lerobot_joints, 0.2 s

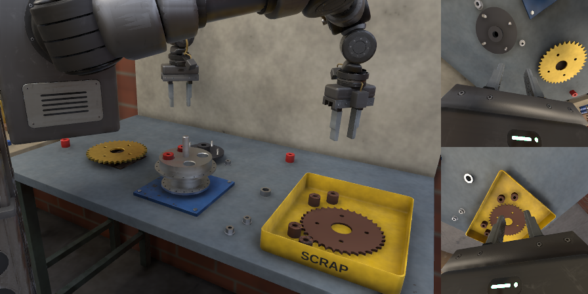R joints 106 15 -122 62 -72 26 56, 652 -231 193, 0 0 -100, 99 -14 0, 40. L joints 115 34 -120 128 -66 7 77, 424 237 183, 0 0 -100, -97 23 0, 42. Torso joints 751. Base. Camera -16 -802 471, 46 81 -36, 87 -49 3
{"right_j1.pos": 105.8, "right_j2.pos": 14.7, "right_j3.pos": -122.1, "right_j4.pos": 62.4, "right_j5.pos": -71.7, "right_j6.pos": 26.1, "right_j7.pos": 56.0, "right_grip.pos": 37, "left_j1.pos": 114.7, "left_j2.pos": 33.7, "left_j3.pos": -119.8, "left_j4.pos": 128.4, "left_j5.pos": -65.6, "left_j6.pos": 6.9, "left_j7.pos": 77.4, "left_grip.pos": 39, "t1.pos": 750.9, "forward.pos": 0.0, "left.pos": 0.0, "turn_left.pos": 0.0}

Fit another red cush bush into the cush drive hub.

{"right_j1.pos": 105.7, "right_j2.pos": 14.7, "right_j3.pos": -122.1, "right_j4.pos": 62.5, "right_j5.pos": -71.7, "right_j6.pos": 26.1, "right_j7.pos": 56.0, "right_grip.pos": 37, "left_j1.pos": 114.7, "left_j2.pos": 33.8, "left_j3.pos": -119.8, "left_j4.pos": 128.5, "left_j5.pos": -65.6, "left_j6.pos": 6.8, "left_j7.pos": 77.5, "left_grip.pos": 39, "t1.pos": 750.9, "forward.pos": 0.0, "left.pos": 0.0, "turn_left.pos": 0.0}
